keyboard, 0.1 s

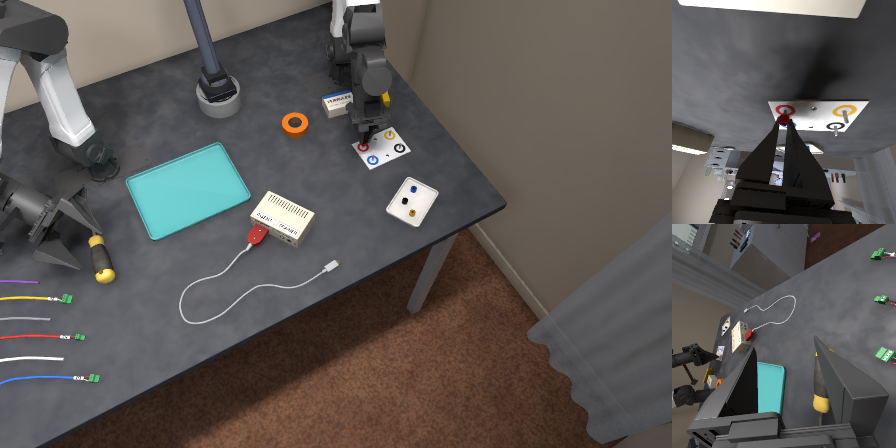R -406 830 414, 83 49 -29, -55 57 -61, 75. L 96 922 743, 10 88 -47, 98 0 21, 12. Camera 1730, 3 87 49, 100 -4 0

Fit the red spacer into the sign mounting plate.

L> f2 x10
